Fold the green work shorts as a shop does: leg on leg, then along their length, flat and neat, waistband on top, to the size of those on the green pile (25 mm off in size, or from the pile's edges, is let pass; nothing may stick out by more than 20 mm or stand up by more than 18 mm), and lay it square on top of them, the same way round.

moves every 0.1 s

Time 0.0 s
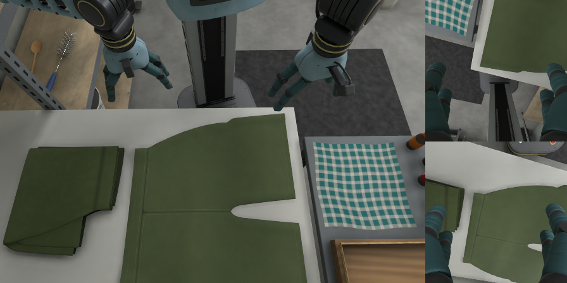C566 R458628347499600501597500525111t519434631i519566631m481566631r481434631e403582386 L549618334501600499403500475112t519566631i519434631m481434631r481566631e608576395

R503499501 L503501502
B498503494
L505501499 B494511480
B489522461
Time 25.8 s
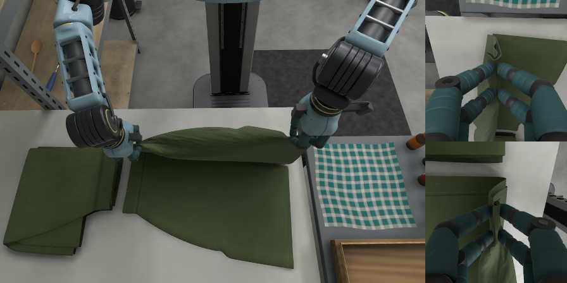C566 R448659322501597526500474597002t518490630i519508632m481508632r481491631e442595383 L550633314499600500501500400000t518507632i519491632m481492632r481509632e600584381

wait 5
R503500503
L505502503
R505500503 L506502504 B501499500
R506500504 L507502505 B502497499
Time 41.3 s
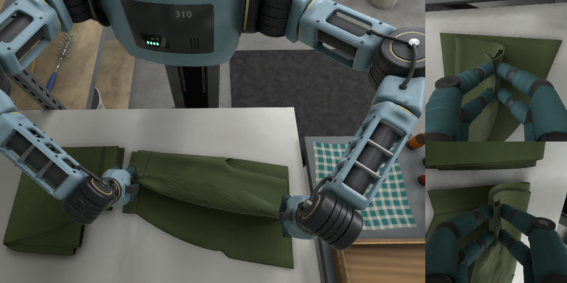C566 R445672302502591542504458591001t518490630i519508632m481508632r481491631e392598331 L545658277501598517495517402000t518507632i519491632m481492632r481509631e585592332

R500485517497500500500 L502471532
R500486518497500500500 L502472532498499500500
R500487518 L502473532498499500500
R499487517498500500500 L502475532498499500500
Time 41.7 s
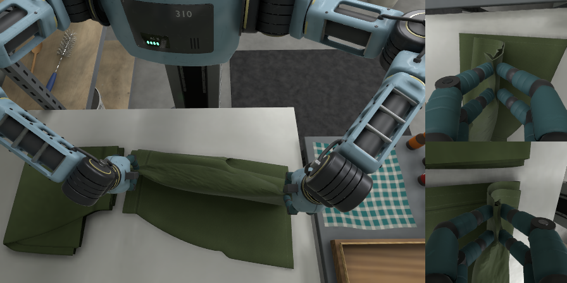C566 R445667308502592538504461592001t518490630i519508632m481508632r481491631e388594334 L547649287500599514496514401000t518507632i519491632m481492632r481509631e592591341

R499488517498499500500 L501476532
R499489516497499500500 L501478531499500500500
R499490515 L501480529499500500500
R499491514498500500500 L501482526499500500500
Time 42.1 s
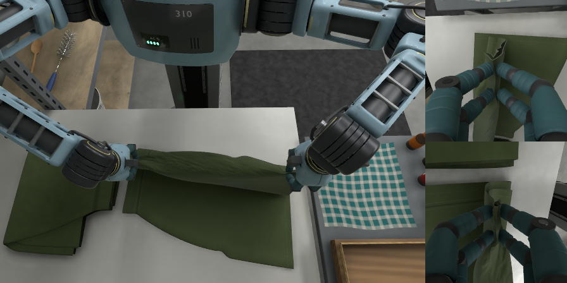C566 R445664313501593536504464593001t518490630i519508632m481508632r481491631e384591336 L548641297500599511496511401000t518507632i519491632m481492632r481509632e597593349

R499492512 L501485522499499500500
R499495508 L500489515
R499497505
hold
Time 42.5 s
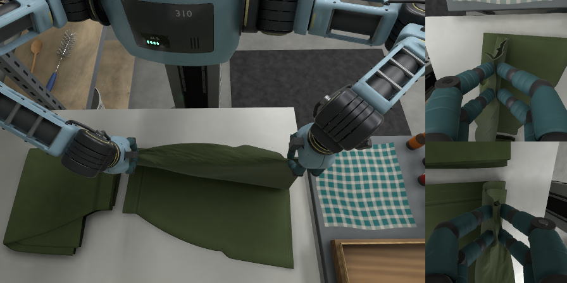C566 R445662316501594535504465594001t518490630i519508632m481508632r481491631e383590338 L548637302500600510497510401000t518507632i519491632m481492632r481509632e599594352

hold
R499500501
hold
hold
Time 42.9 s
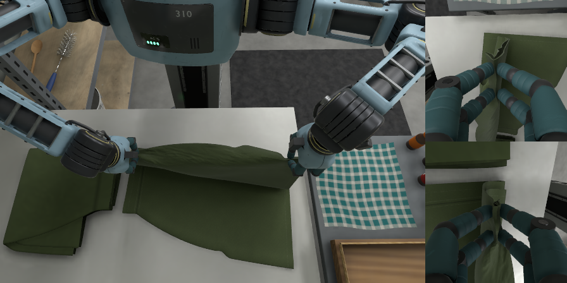C566 R445662316501594535504465594001t518490630i519508632m481508632r481491631e383590338 L548637302500599510497510401000t518507632i519491632m481492632r481509632e599594352

hold
hold
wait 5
R499498503499500500500 L500495505499500500500
R500495506498500500500 L500492508
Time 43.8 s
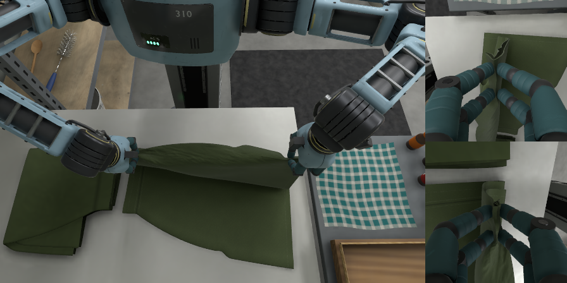C566 R445661316501594535504465594001t518491630i519508632m481508632r481491631e383590338 L548637303500600510497510401000t518507632i519491632m481492632r481509632e600594353

R500493509497500500500 L500487512498500500500
R500492511496499500500 L501485514498500499500
R500492512496499500500 L501485517497500499500
R500492513496499500500 L501486518497500500500
